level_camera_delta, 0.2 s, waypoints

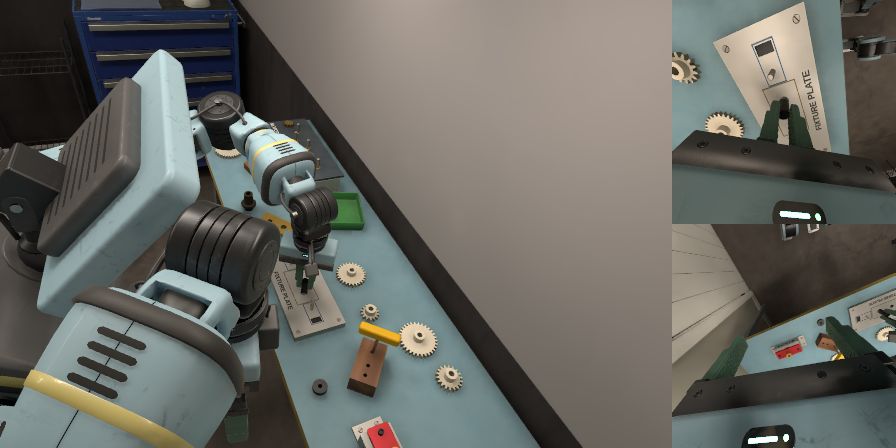R -60 468 242, 0 100 0, -19 0 98, 110. L 17 721 601, 0 100 0, -99 0 15, 14. Base. Camera 777, 8 67 74, 99 -11 0

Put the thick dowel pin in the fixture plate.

R500500500 L499508501500500500487 B499500500
